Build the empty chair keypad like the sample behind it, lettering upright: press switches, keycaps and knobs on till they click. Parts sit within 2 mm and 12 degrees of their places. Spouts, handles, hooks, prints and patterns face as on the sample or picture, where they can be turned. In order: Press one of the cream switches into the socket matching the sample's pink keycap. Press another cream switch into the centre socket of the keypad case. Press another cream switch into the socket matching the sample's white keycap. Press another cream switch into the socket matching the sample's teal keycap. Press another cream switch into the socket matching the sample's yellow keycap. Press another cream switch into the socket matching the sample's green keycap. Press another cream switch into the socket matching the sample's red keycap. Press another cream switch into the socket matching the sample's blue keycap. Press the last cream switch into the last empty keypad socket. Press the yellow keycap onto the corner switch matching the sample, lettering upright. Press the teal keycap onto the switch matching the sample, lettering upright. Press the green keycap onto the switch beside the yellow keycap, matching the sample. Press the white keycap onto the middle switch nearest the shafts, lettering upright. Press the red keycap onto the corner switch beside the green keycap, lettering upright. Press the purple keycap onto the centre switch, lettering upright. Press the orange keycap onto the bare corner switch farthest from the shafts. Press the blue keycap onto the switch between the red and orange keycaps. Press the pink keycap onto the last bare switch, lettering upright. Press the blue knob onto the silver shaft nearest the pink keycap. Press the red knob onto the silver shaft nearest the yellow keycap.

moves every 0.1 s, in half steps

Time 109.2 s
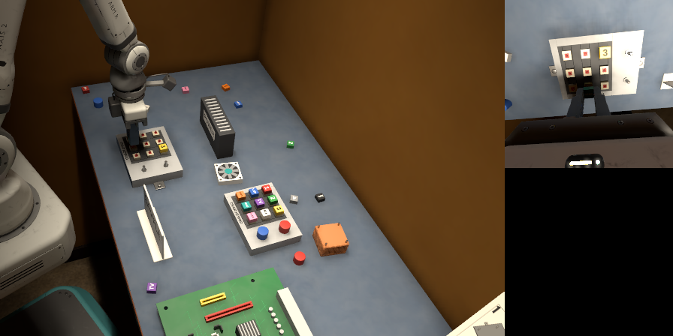C546 R456704467500600500539500408016e431562435

hold
hold
hold
R500504500
R500512500
R500520500
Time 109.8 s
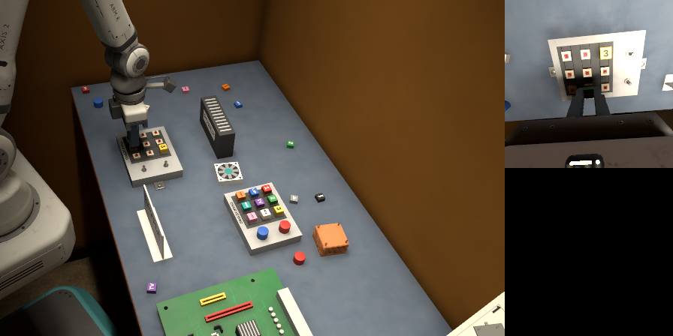C546 R456706467500600500539500408016e432563436

R500520500
R500512500
R500508500
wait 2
R500512500
R500516500
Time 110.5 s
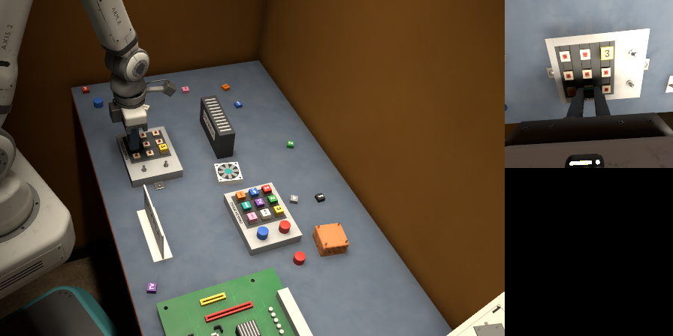C546 R456708467500600500539500408017e433564438

R500522500
R500526500
hold
hold
R500512500
R500500500
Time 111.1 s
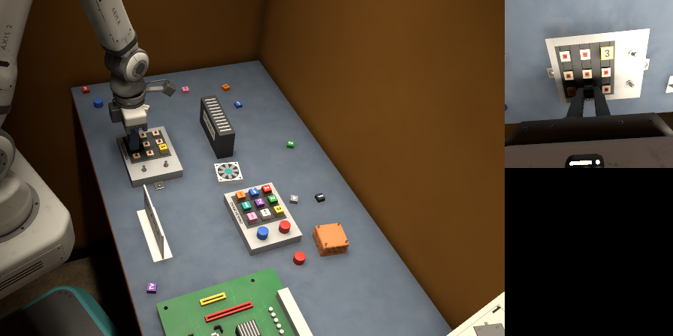C546 R456708467500600500539500408017e433565438

R500498500
hold
hold
R500498500500500500510
R500498500500500500507
hold
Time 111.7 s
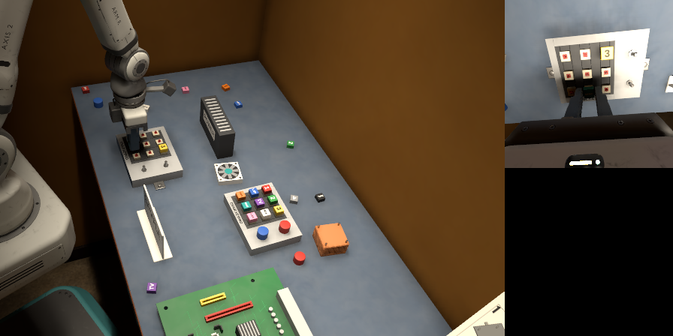C546 R456708467500600500539500408025e433564438

hold
R500492500
R500480500
R511472502500502500500
R529470506500506500500
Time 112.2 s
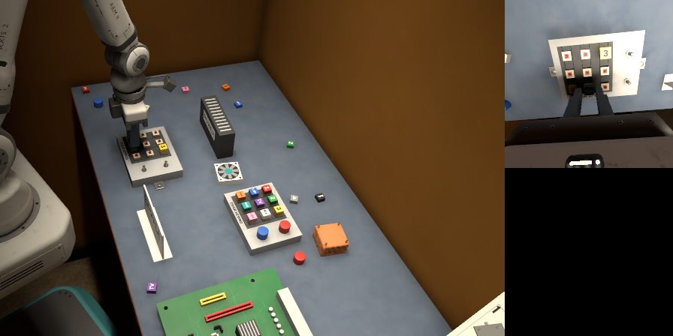C546 R457704467500600500538500408024e431563435

R554472511500510500508
R573474514500512500500
R589476518500512500500
R599478522500514500500
R602480521500514500500
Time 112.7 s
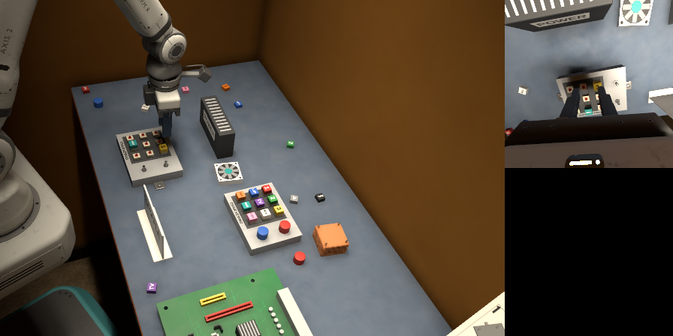C546 R477697472500600500528500404032e438564433

R604482520500514500500
R606486521500514500500
R606488521498512499500
R604490520499512497500
R604492520501514498500
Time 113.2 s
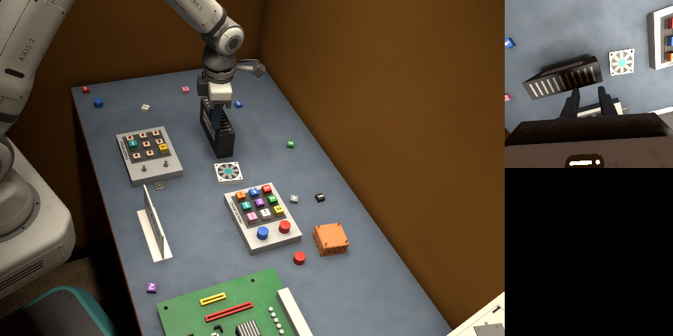C546 R506693477500600500516500401032e451572436

R606496521501514498500
R608500522501514498500
R605504523500514500500
R604508520500514500500
R604518520501512498500
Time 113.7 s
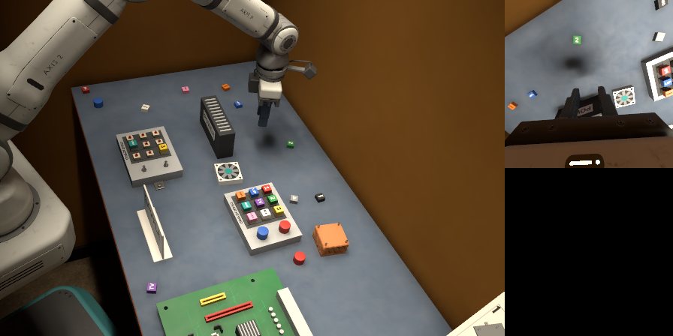C546 R534693483499600500503500400032e468587440

R603526519499512497500
R591538519499514497500
R574548516501514498500
R550552509501512498500
R527550505501510498500
